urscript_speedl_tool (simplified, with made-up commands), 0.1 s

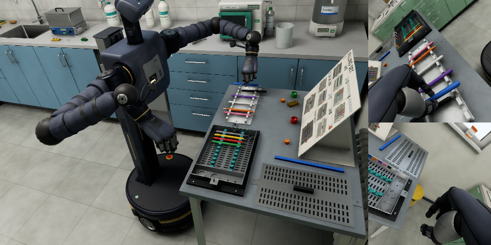R -131 623 665, 0 100 0, 86 0 -51, 5, tips 15 32 124, 15 62 125, 6 43 74, -10 40 66, -22 39 59. L 225 762 1252, 2 100 3, 37 -3 93, 0, tips 15 -37 125, 16 -57 126, 6 -45 65, -10 -41 59, -21 -41 53. Base. Camera 1707, -8 61 79, 99 13 0

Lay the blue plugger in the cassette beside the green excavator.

right: speedl(in_tool([0.000, 0.000, 0.000, 0.00, 0.00, 0.00]), a=5)
right: rq_move(241)
right: set_thumb([0.000, 0.000, 0.000])
right: set_index([0.000, 0.000, 0.000])
right: set_middle([0.000, 0.000, 0.000])
right: set_ring([0.000, 0.000, 0.000])
right: set_little([0.000, 0.000, 0.000])
left: speedl(in_tool([0.001, -0.231, -0.043, 0.06, 0.01, 0.00]), a=5)
left: rq_move(255)
left: set_thumb([0.000, 0.000, 0.000])
left: set_index([0.000, 0.000, 0.000])
left: set_middle([0.000, 0.000, 0.000])
left: set_ring([0.000, 0.000, 0.000])
left: set_little([0.000, 0.000, 0.000])
set_base([0.000, 0.000, 0.00])
